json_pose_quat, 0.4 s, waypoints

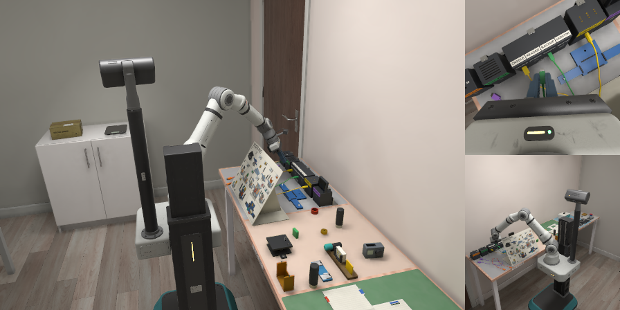R 326 -572 127, -21 -45 -87, -92 40 1, 11. Base. Camera -1306 59 900, 90 -19 -39, -22 -98 -3
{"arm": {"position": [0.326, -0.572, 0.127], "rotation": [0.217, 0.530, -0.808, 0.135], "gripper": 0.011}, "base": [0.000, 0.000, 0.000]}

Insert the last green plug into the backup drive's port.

{"arm": {"position": [0.414, -0.573, 0.084], "rotation": [0.191, 0.638, -0.727, 0.165], "gripper": 0.000}}
